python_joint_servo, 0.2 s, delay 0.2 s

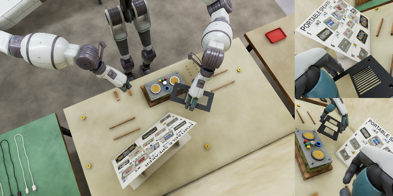R joints 54 79 -65 139 53 -51 32, 439 -236 185, -1 0 -100, 82 57 -1, 2, tips 24 42 133, 27 74 135, 9 55 93. L joints 38 34 -37 110 47 -73 1, 629 91 124, 2 0 -100, -72 69 -2, 107, tips 21 4 153, 29 -124 155, 6 -123 155. Torso joints 568. Base. Camera 861 -262 1185, -29 12 -95, 41 91 -1
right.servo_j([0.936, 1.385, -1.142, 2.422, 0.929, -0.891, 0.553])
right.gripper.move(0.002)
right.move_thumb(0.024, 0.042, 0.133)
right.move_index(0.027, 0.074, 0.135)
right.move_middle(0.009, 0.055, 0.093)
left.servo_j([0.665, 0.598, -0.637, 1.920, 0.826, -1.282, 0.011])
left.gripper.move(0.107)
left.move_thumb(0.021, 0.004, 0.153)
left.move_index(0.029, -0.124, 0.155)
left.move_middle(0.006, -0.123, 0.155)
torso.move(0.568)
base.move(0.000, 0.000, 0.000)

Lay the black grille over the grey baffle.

right.servo_j([0.935, 1.383, -1.144, 2.421, 0.927, -0.893, 0.553])
right.move_index(0.027, 0.075, 0.135)
right.move_middle(0.008, 0.055, 0.092)
left.servo_j([0.591, 0.520, -0.653, 2.154, 0.504, -1.506, 0.431])
left.gripper.move(0.092)
left.move_thumb(0.021, 0.000, 0.153)
left.move_middle(0.006, -0.119, 0.155)
